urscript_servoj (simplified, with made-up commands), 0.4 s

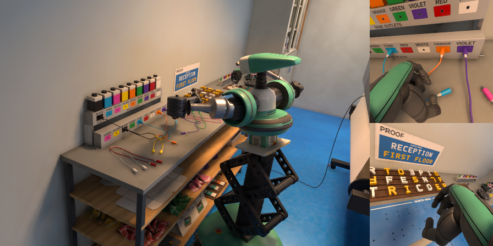R joints 47 84 -12 127 64 -83 65, 491 -339 227, 24 11 -96, 89 -42 17, 12, tips 17 28 107, 17 66 108, 6 43 75, -10 41 66, -22 39 60. L joints 102 60 -102 130 40 -82 131, 510 175 53, 31 -29 -91, -69 -72 0, 12, tips 17 -27 106, 17 -66 108, 7 -43 74, -10 -40 66, -22 -39 59. Torso joints 207. Base. Camera -742 1392 756, 64 -66 -39, -69 -72 9
right: servoj([0.8170, 1.4601, -0.2044, 2.2223, 1.1133, -1.4415, 1.1337])
right: rq_move(223)
right: set_thumb([0.017, 0.028, 0.107])
right: set_index([0.017, 0.066, 0.108])
right: set_middle([0.006, 0.043, 0.075])
right: set_ring([-0.010, 0.041, 0.066])
right: set_little([-0.022, 0.039, 0.060])
left: servoj([1.7811, 1.0527, -1.7753, 2.2675, 0.7066, -1.4292, 2.2918])
left: rq_move(223)
left: set_thumb([0.017, -0.027, 0.106])
left: set_index([0.017, -0.066, 0.108])
left: set_middle([0.007, -0.043, 0.074])
left: set_ring([-0.010, -0.040, 0.066])
left: set_little([-0.022, -0.039, 0.059])
set_torso([0.207])
set_base([0.000, 0.000, 0.0000])

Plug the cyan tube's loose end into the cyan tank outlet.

right: servoj([0.8124, 1.4636, -0.2046, 2.2219, 1.1139, -1.4361, 1.1349])
right: set_index([0.017, 0.067, 0.108])
right: set_little([-0.021, 0.039, 0.060])
left: servoj([1.7576, 1.0199, -1.7969, 2.2406, 0.6758, -1.4434, 2.3425])
left: set_ring([-0.010, -0.041, 0.066])
left: set_little([-0.021, -0.039, 0.059])
set_base([0.000, 0.000, 0.0001])
